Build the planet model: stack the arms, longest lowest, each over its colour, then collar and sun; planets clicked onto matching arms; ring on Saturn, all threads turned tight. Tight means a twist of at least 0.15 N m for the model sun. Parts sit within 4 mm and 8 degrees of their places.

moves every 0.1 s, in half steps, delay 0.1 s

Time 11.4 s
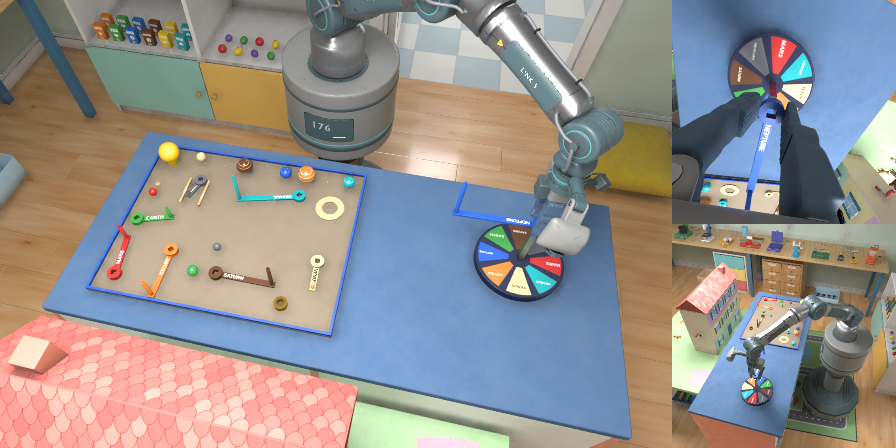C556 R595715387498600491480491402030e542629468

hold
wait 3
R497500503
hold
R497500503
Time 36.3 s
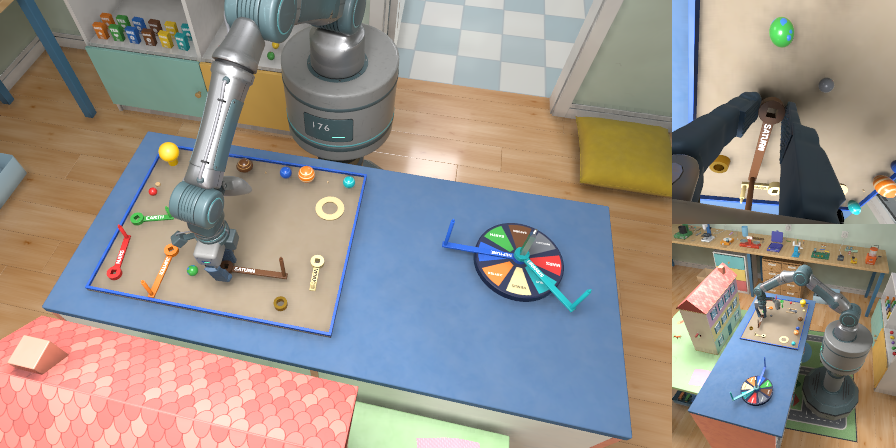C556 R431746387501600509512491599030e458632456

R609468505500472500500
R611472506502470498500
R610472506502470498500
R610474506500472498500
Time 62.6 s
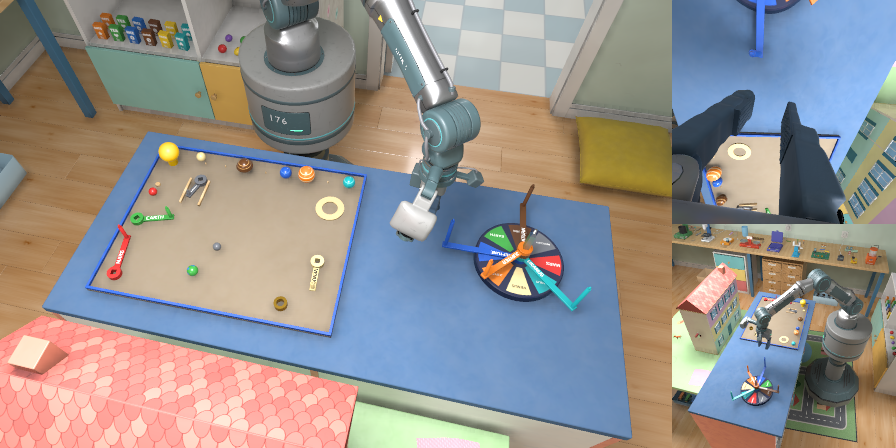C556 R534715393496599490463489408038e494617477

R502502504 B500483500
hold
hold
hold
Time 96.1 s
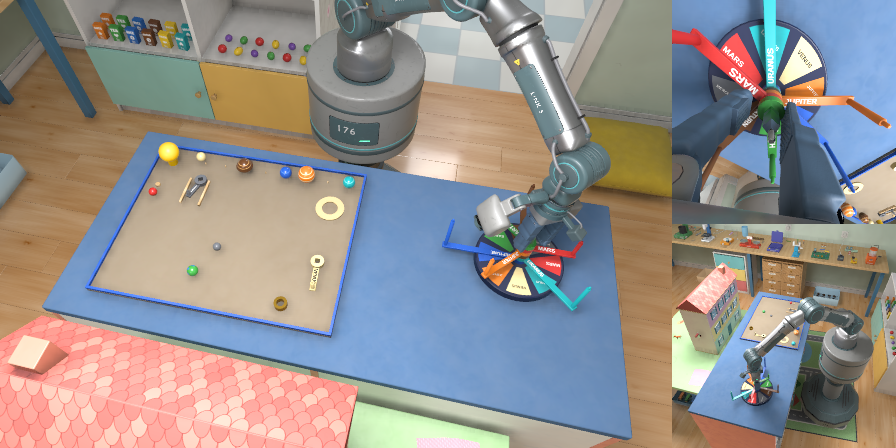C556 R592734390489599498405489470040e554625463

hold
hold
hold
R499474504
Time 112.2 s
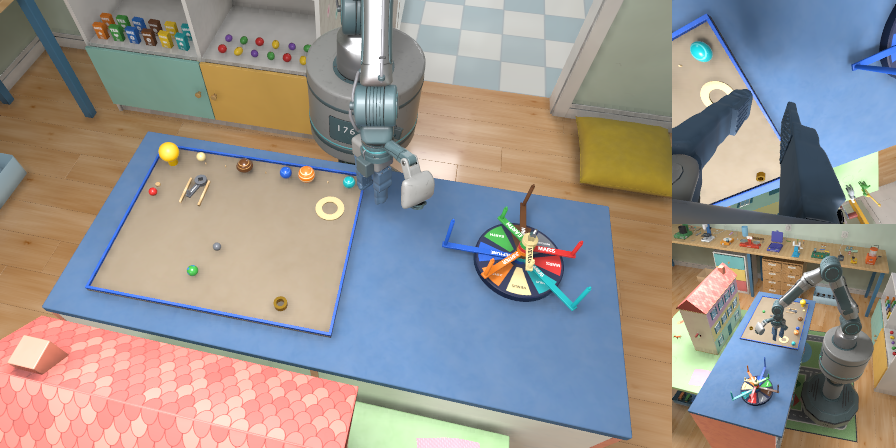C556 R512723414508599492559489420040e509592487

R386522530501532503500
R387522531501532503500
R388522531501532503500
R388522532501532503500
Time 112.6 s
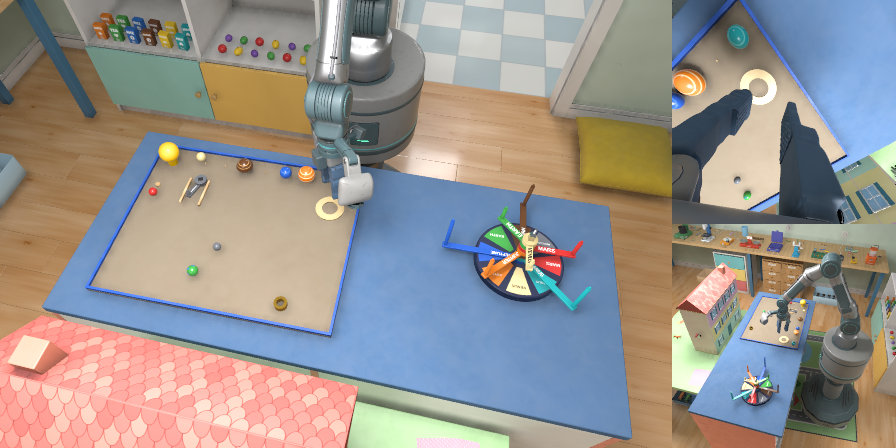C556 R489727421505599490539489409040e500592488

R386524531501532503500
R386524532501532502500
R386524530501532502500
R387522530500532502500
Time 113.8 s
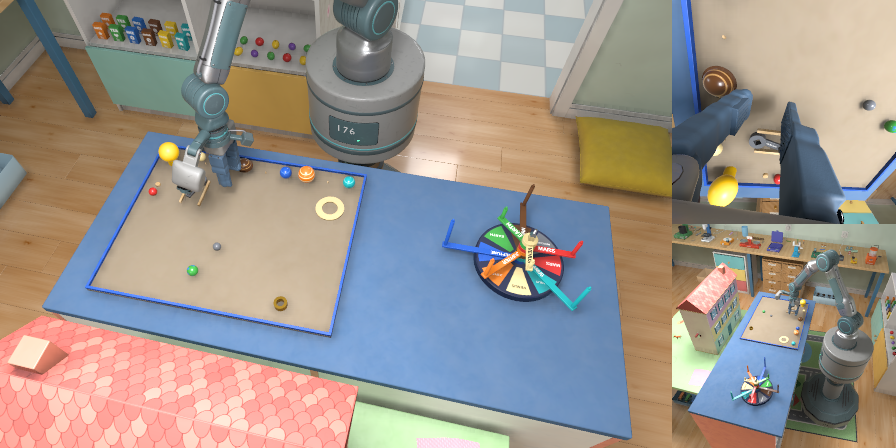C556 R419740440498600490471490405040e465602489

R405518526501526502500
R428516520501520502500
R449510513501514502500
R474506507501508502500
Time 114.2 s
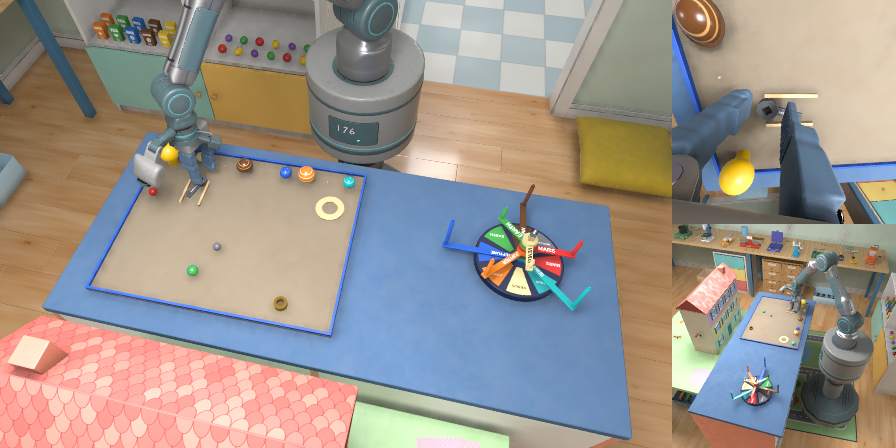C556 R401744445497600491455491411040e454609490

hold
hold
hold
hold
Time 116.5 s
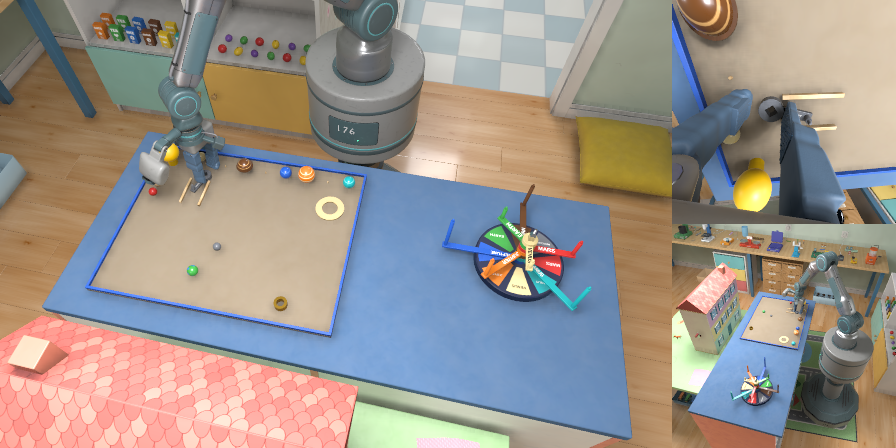C556 R402750451496600492452490413040e451610491

R507502512
hold
hold
hold
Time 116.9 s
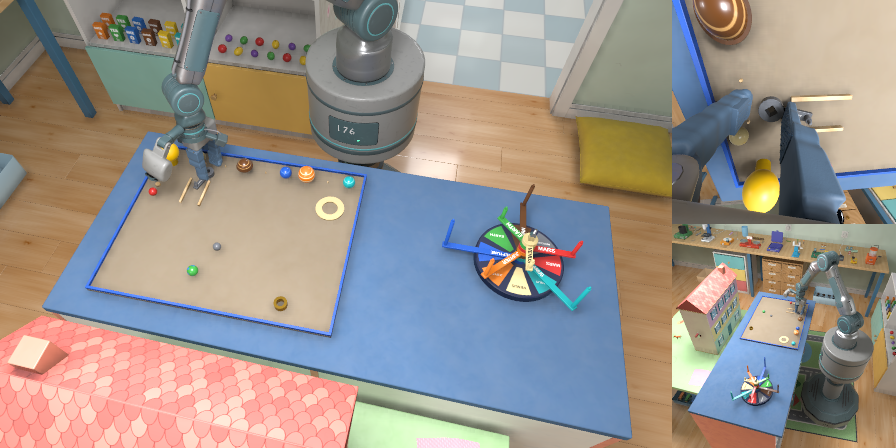C556 R403750454496600492452490413040e451609492

hold
hold
R504486502500488500500
R505474501500474500500
R508472502498460501500
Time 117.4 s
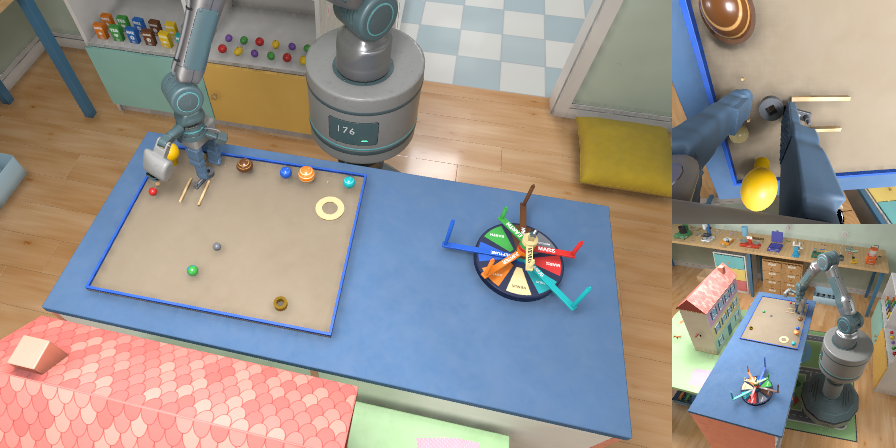C556 R404748454496600491457491410040e452609492

R508480503498450501500
R508486504500444500500
R509490504500442500500
R510494502500440500500
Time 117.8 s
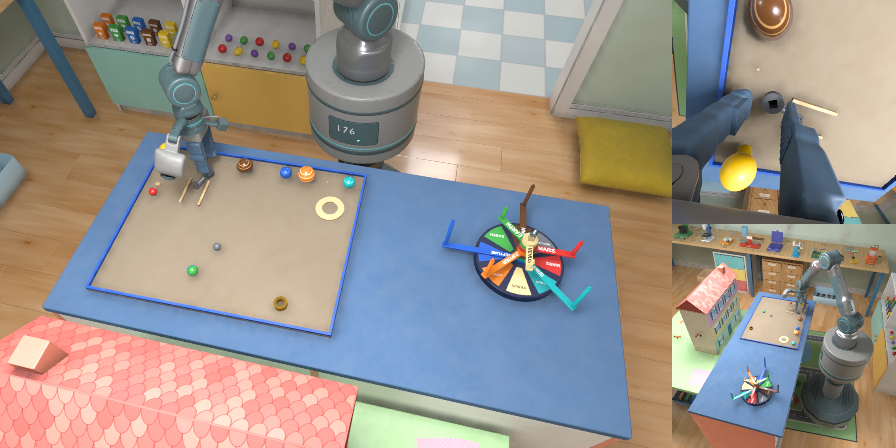C556 R405744454499600491492491401040e454606495

R510496504500440500500
R508496504500440500500
R507496505500442500500
R509498505500442500500
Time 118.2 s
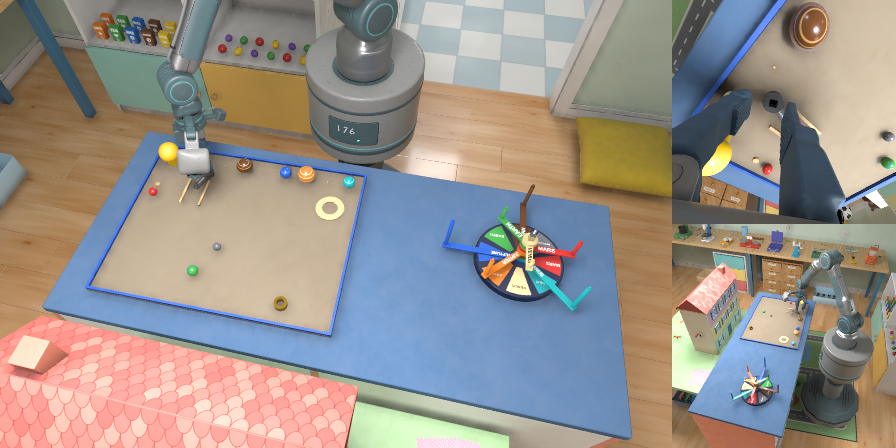C556 R406743454503600491534491406040e454606495

R509500504500440500500
R509500505498440499500
R508500506498440499500
R509502505500442500500
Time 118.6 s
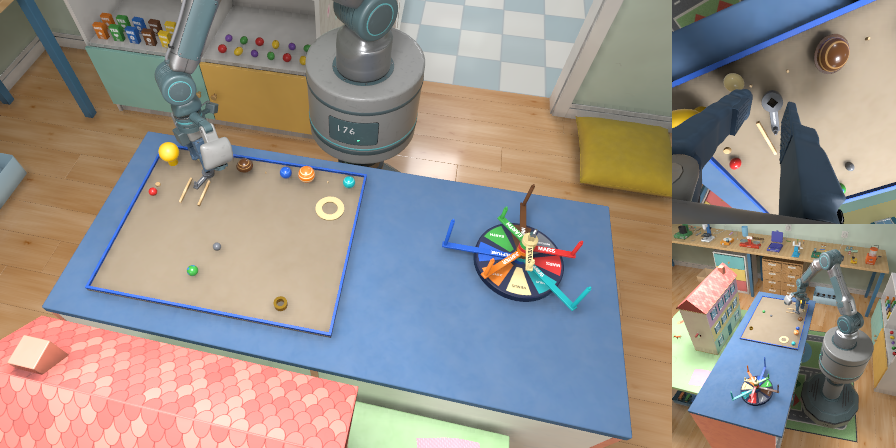C556 R408743455506600493570490429040e454606495

R510504504501442499500
R509504505500446500500
R508506505500452500500
R506510504500462500500
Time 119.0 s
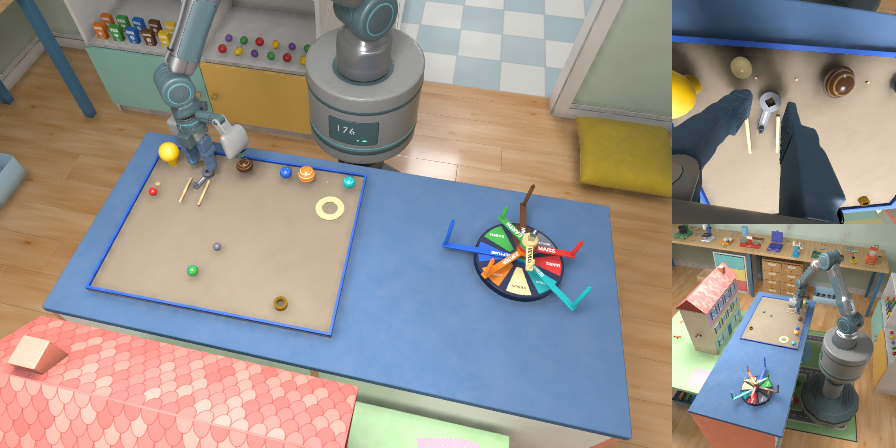C556 R409743456509600496592490462040e453607494

R505512502500474500500
R503508501500488500500
R502504501
hold
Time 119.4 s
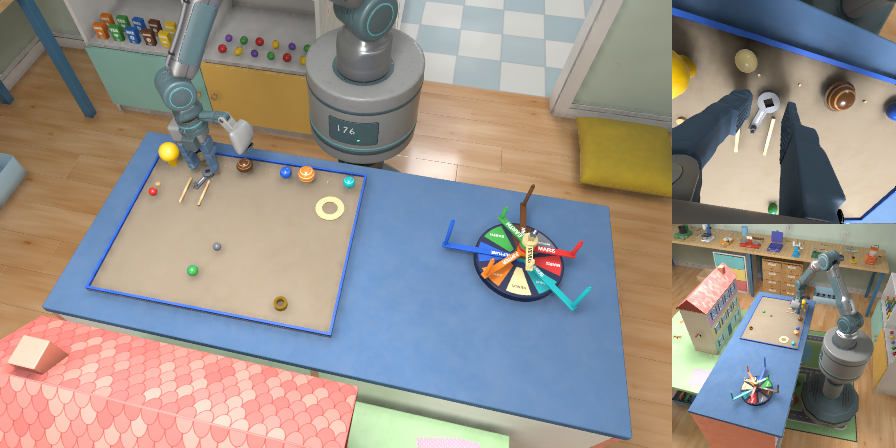C556 R410745456509600498597490477040e453608493

R502500501
hold
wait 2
R501518502
R499534502
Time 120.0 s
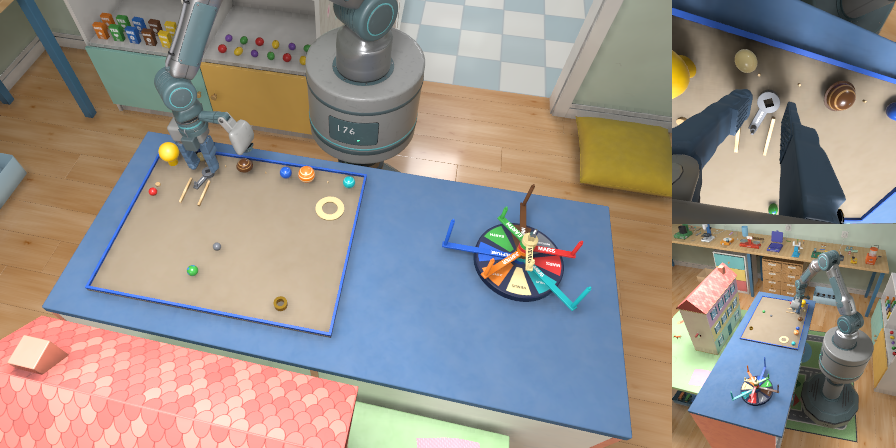C556 R410745456509600498597490477040e453608493

R499538502
R499528502
R501514502
hold
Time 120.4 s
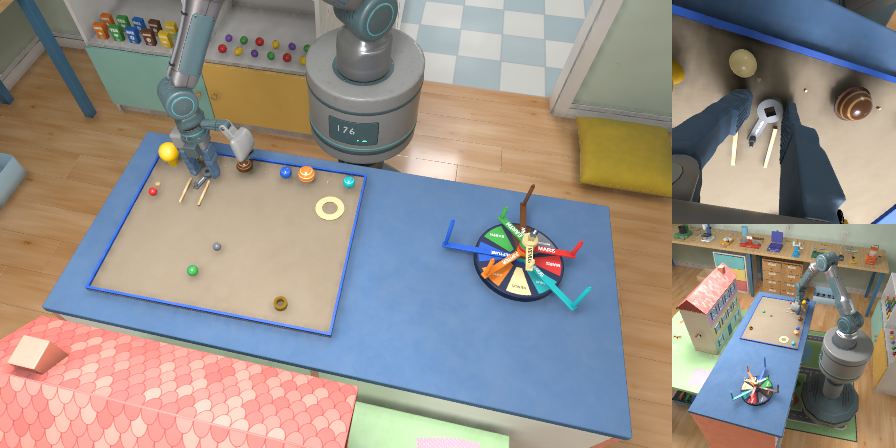C556 R409752456510600498597490477040e449611491

hold
R502502501500500500483
hold
hold
hold
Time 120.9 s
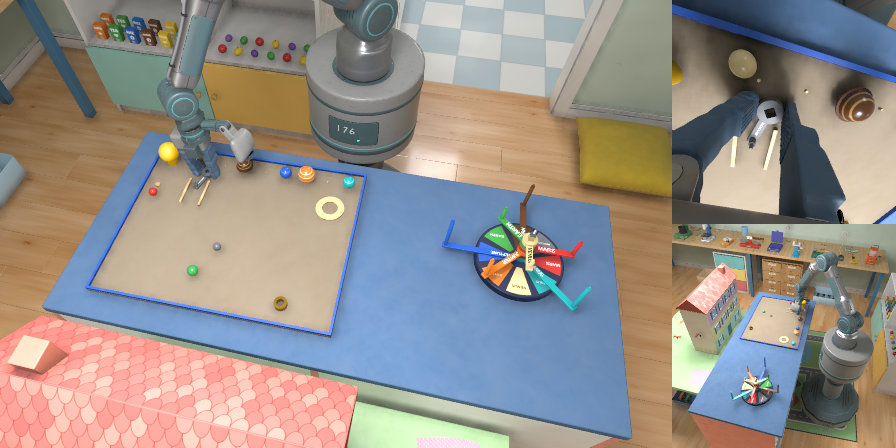C556 R409752456510600498597490477031e449612491

hold
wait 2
R502500499500500500490
hold
hold
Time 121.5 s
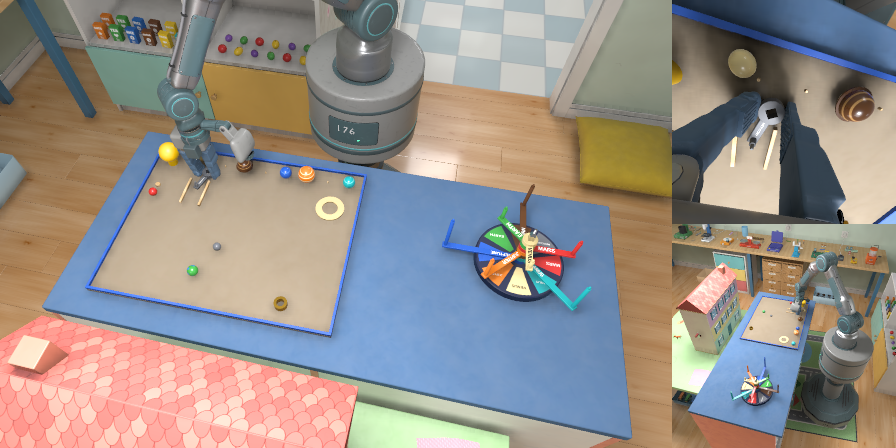C556 R409752456510600498597490477030e449612491

hold
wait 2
R506476500501496502500
R518452497501492502500
R544438487500484500500
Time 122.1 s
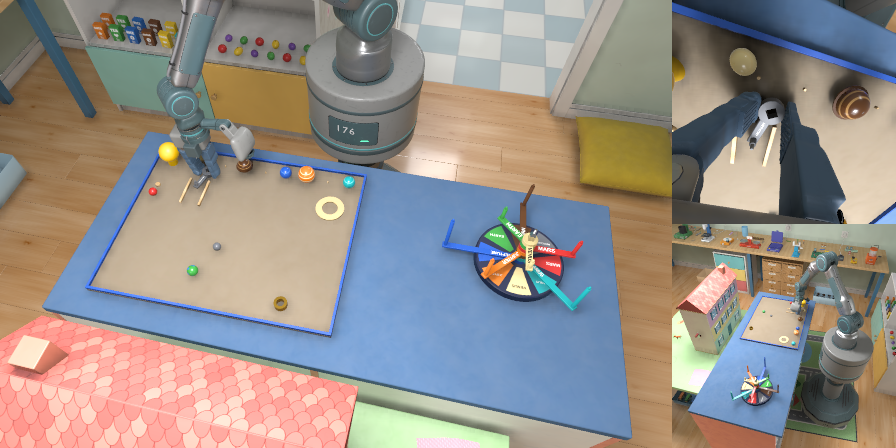C556 R410749456509600498597491479030e450611491

R571444479500472498500
R592456471500464500500
R603470470500460500500
R606482467500458498500
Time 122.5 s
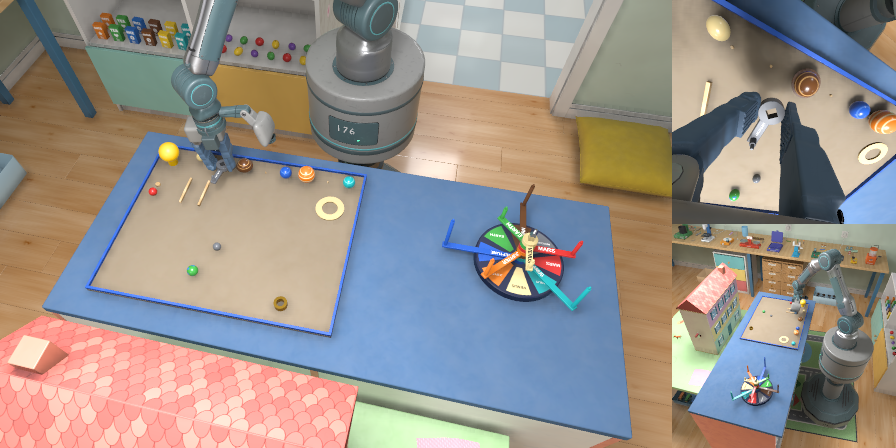C556 R425738451508600500600492499030e462602493

R608484467500456498500
R607484465500456498500
R607482465500456498500
R607484467500456498500
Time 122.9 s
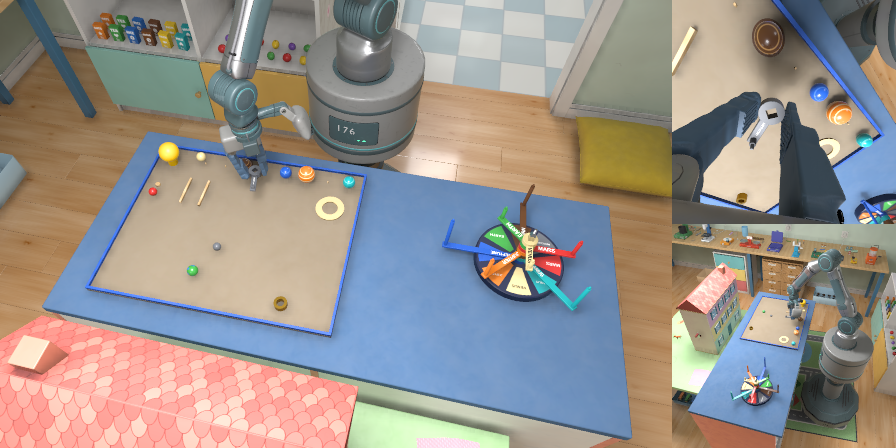C556 R447735444508600503595491530030e475597490

R606484466499456497500
R607484467499458497500
R606482465499458497500
R606484465498456499500
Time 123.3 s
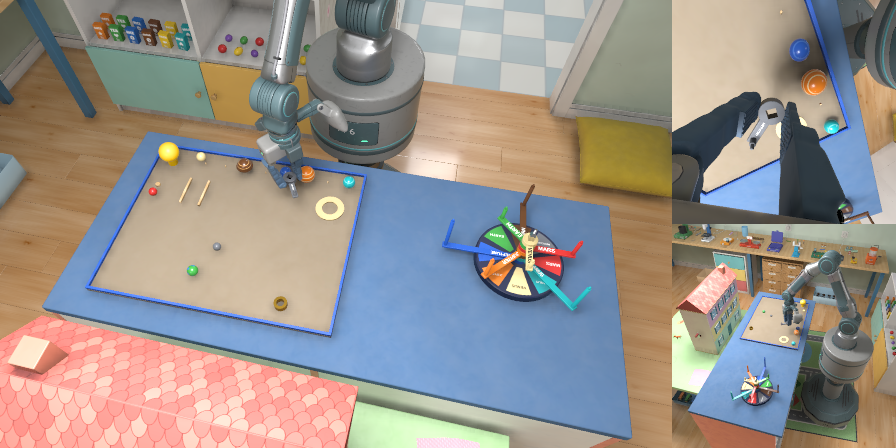C556 R471730436507600506579491560030e490593488

R605484465498456499500
R607484465500458497500
R606482465500458497500
R605484463500456497500
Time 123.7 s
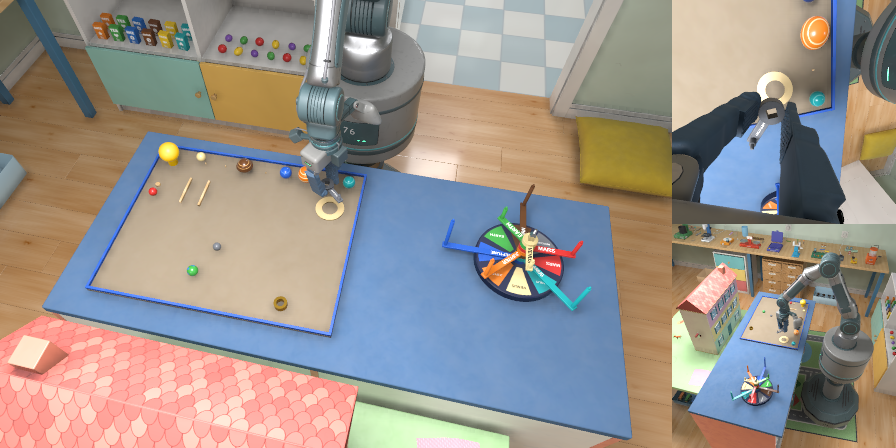C556 R490727429505600508560491579030e498592487

R606484465499456498500
R605484464499456498500
R605482464499456498500
R606482463501458497500
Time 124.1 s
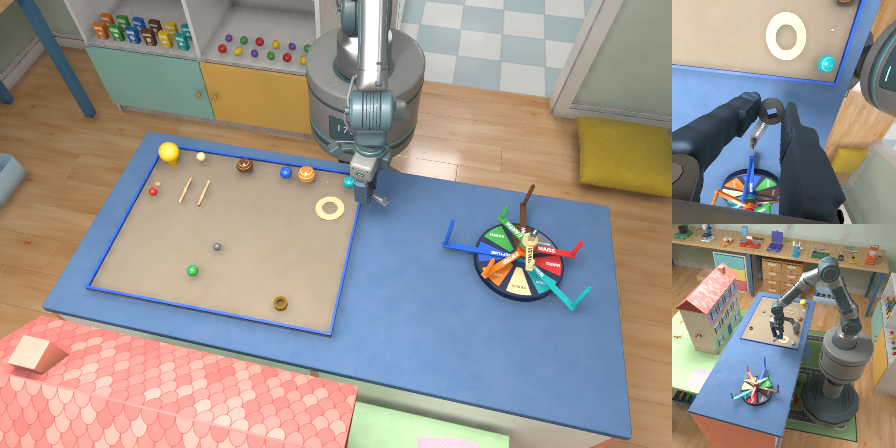C556 R512723422502600509532491594030e508593485

R606484464499458498500
R605484465500458498500
R606484465500456498500
R605484465500456498500
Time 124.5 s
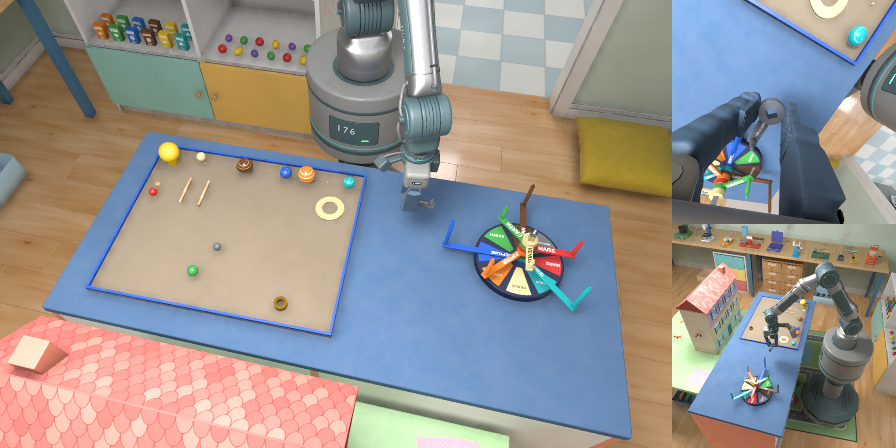C556 R534720415499600510502490600030e518596481

R604484464500456498500
R603484466500458498500
R605484466498458498500
R605482465499458498500
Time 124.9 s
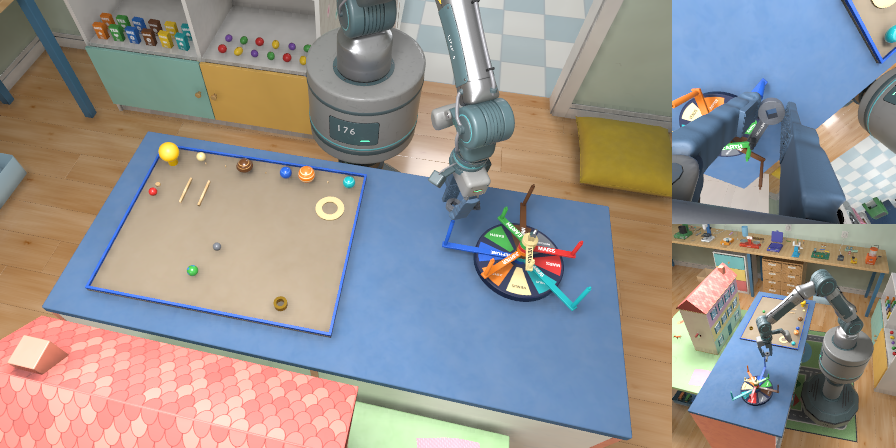C556 R555716407496599510472490595030e529600476

R604482464498456499500
R603484464500456500500
R602486466498458499500
R596494469499460497500
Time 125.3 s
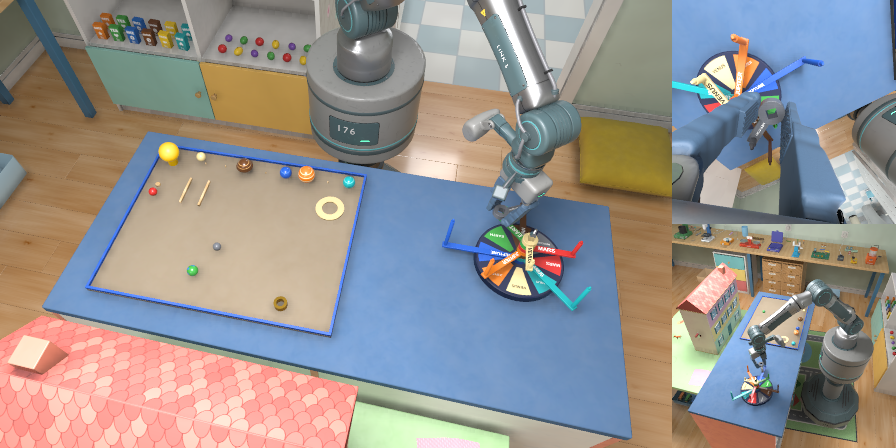C556 R577712399493599508443489582030e540608472

R584504472500466497500
R558518480500476497500
R531526490499486499500
R510520499
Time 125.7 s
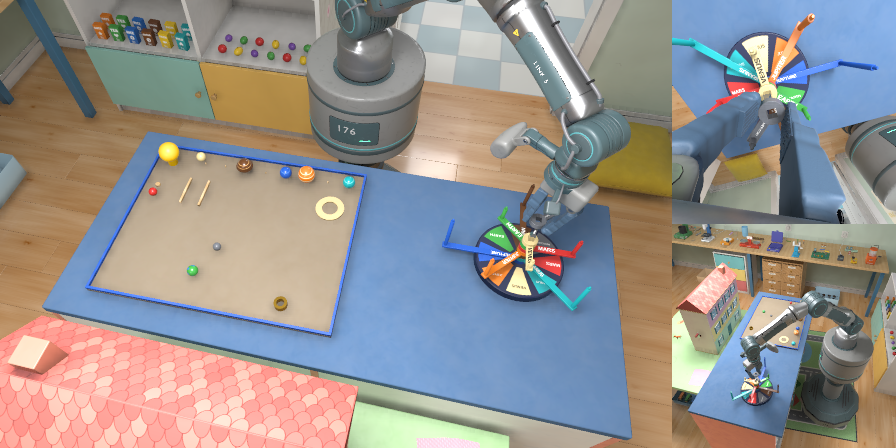C556 R593714394492599507427490567030e550618466

hold
hold
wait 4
R497500503
R494500503
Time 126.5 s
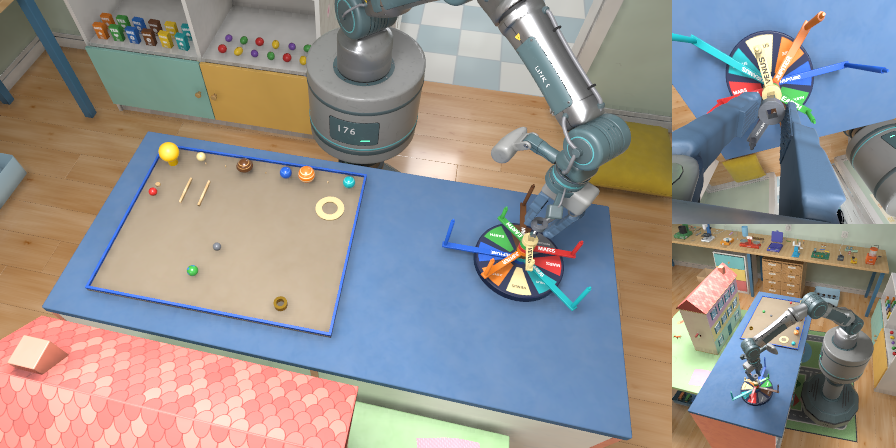C556 R593716394492600506426490567030e551619466

hold
hold
hold
R499508501501498501500
R497516500
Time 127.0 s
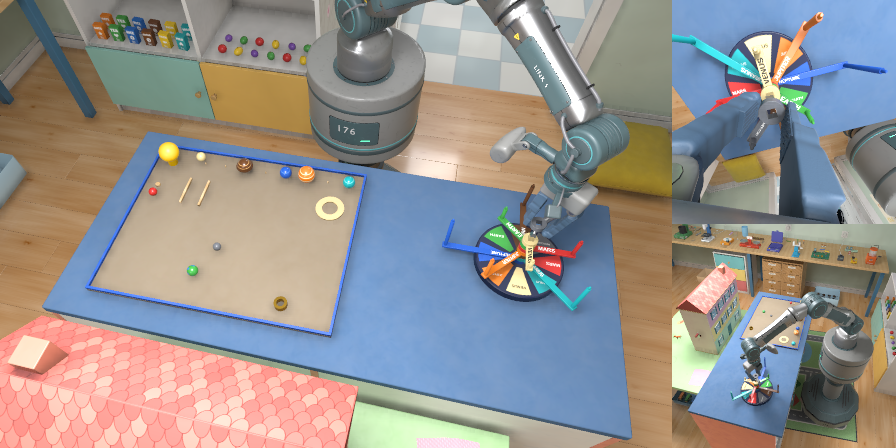C556 R593716394492600506426490567030e551619466

R499522499501498501500
R497520500
R499522501
R497522503
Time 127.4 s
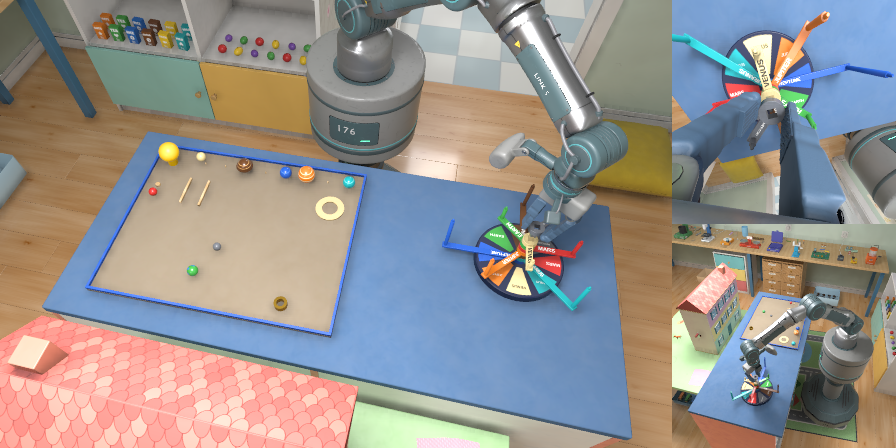C556 R593720393491599507425489566030e552622464

R499522501
R499520501
R499518501
R497520503
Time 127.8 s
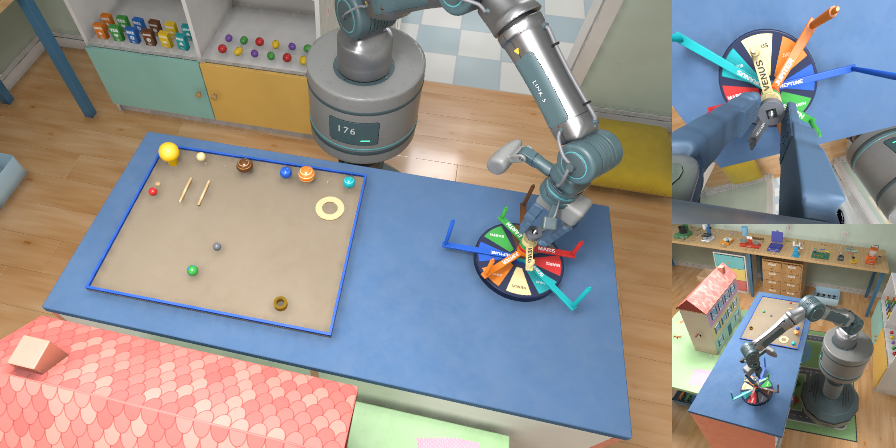C556 R593724393492599507425489566030e552623463

R497518503
R497516503
R496510501
hold
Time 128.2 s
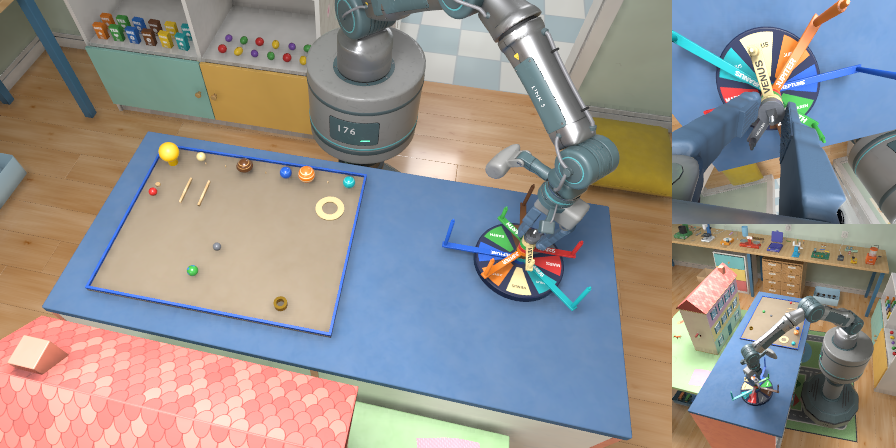C556 R593727393492599507425489566030e553624463

hold
R499500501
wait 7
R499500501500500500510
hold
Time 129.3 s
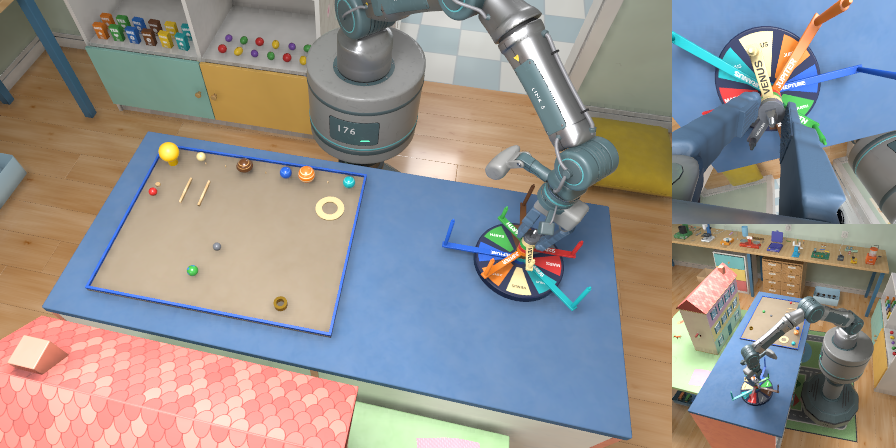C556 R593728393491599507425489566030e553625462

hold
hold
hold
R497498503
R494496505
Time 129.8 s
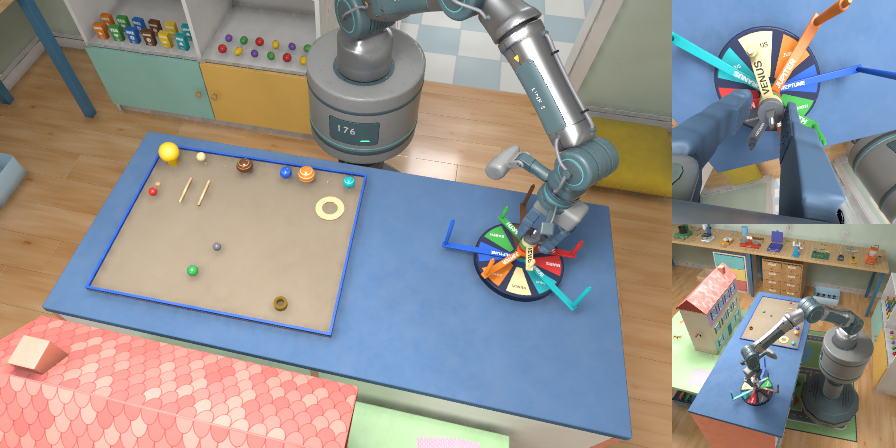C556 R593728393491599508425488566040e553625462

R493494507
hold
R497500503
hold
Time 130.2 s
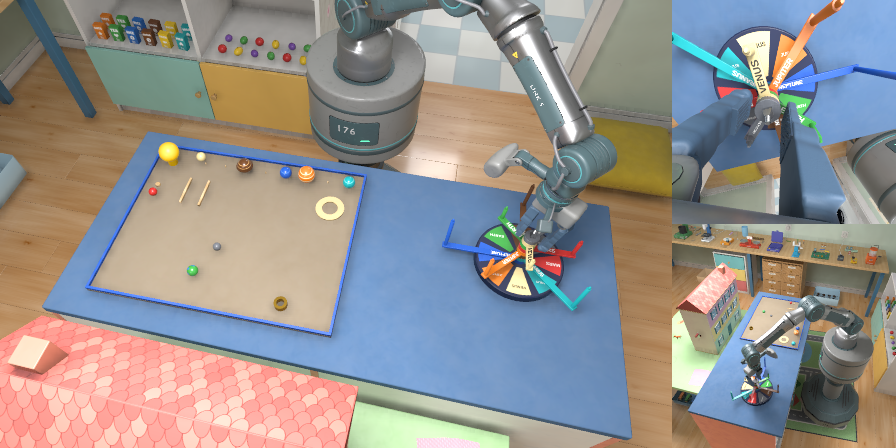C556 R592727394491599507425489566040e552623463

hold
R499486501
R497460503500502500500
R483436499500510500500
R459426494499520499500
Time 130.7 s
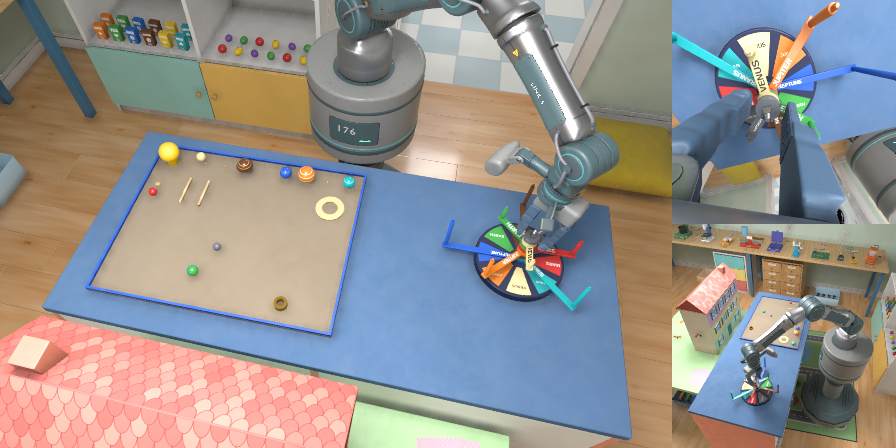C556 R592723394491599508426488566040e552622464

R431446486499534499500
R409480483500546500500
R397514477500552500500
R395528477500554500500
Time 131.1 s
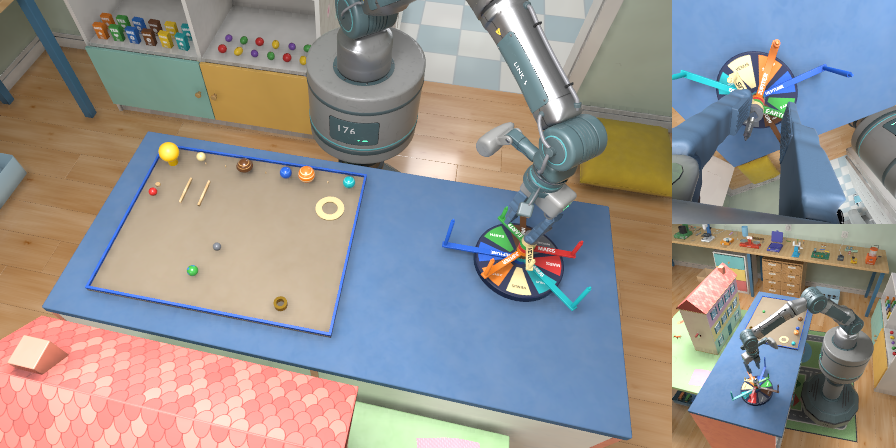C556 R580713391494599509442489581040e543616465

R393528478500554500500
R394528479499554502500
R394530477499554502500
R394530478500554502497
